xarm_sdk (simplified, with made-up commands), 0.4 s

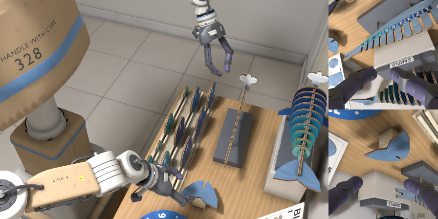R 517 -60 152, 46 49 -74, -73 68 0, 52, tips 0 -35 146, 0 34 146. L 494 290 288, 49 -26 -83, 45 89 -1, 15, tips 0 16 146, 0 -15 147. Base. Camera 678 -559 1007, -28 63 -73, 91 41 0
right.set_servo_cartesian([516.5, -60.5, 152.1, 179.7, 41.9, -133.4])
right.set_gripper_position(351)
right.move_thumb(0.0, -34.5, 145.8)
right.move_index(0.0, 34.1, 146.2)
left.set_servo_cartesian([493.9, 289.8, 288.4, -179.0, 33.5, 153.6])
left.set_gripper_position(102)
left.move_thumb(0.0, 16.3, 146.2)
left.move_index(0.0, -15.4, 146.9)
base.move(0.0, 0.0, 0.0)

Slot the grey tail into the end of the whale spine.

right.set_servo_cartesian([516.6, -52.0, 153.1, 180.3, 41.4, -133.0])
right.set_gripper_position(353)
right.move_thumb(0.0, -34.7, 145.8)
right.move_index(0.0, 34.5, 146.2)
left.set_servo_cartesian([493.9, 299.6, 285.6, -178.3, 33.8, 154.1])
left.set_gripper_position(101)
left.move_thumb(0.0, 16.7, 146.1)
left.move_index(0.0, -15.7, 147.0)
base.move(0.1, 43.1, 0.0)
